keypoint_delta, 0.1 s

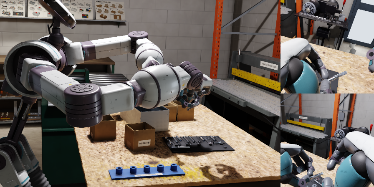R 259 356 1579, -5 81 59, 79 -33 51, 8, tips 24 37 133, 26 77 135, 8 54 93. L 257 422 1654, 40 75 -53, -78 -2 -62, 0, tips 25 -47 133, 28 -68 135, 9 -56 79. Base. Camera 615, 1 21 98, 100 -4 0

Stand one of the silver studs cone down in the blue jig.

R507501511494498502500494507t500501500i500501500m500501500 L503498519479480469483481463t500498499i501504498m500500500 B500500500
